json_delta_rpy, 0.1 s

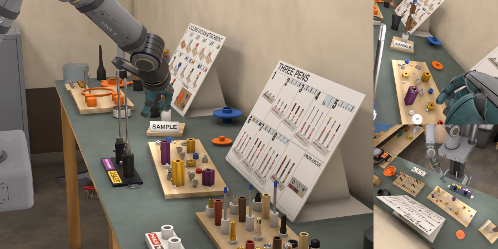R 469 144 958, -20 29 -94, 80 60 2, 20, tips 14 17 91, 14 62 92, 5 37 62. Base. Camera 144 -1222 1339, 27 92 -28, 96 -29 -1

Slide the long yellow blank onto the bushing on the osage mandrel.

{"arm": {"position": {"x": 8.1, "y": -11.2, "z": -16.5}, "rotation": {"roll": -0.1, "pitch": 0.3, "yaw": -3.3}}}
